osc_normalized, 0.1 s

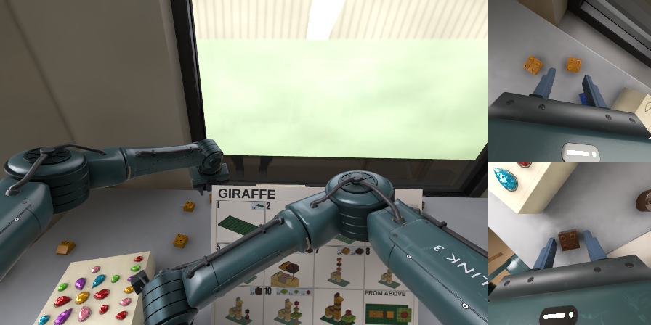R 261 148 758, 9 19 -98, 93 -37 1, 52. L 655 142 815, 39 13 -91, 31 -95 0, 52. Base. Camera 119 4 1255, 85 4 -52, 4 -100 0

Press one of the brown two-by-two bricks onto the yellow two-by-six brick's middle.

[0.000, 0.000, 0.000, 0.000, 0.000, 0.000, 0.06, 0.000, 0.000, 0.000, 0.000, 0.000, 0.000, 0.06, 0.000, 0.000, 0.000]
